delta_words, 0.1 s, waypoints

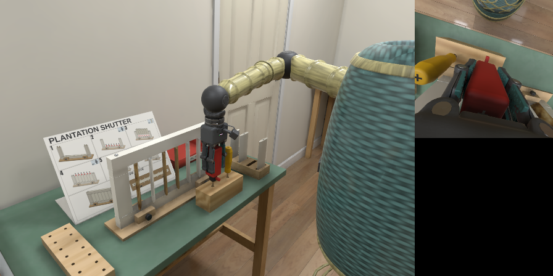R 23 462 871, -1 100 1, -68 0 -74, 42. Base. Camera 623, 0 39 92, 100 0 0

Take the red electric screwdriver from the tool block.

R down 1 tipright 1 close 10 B500500501
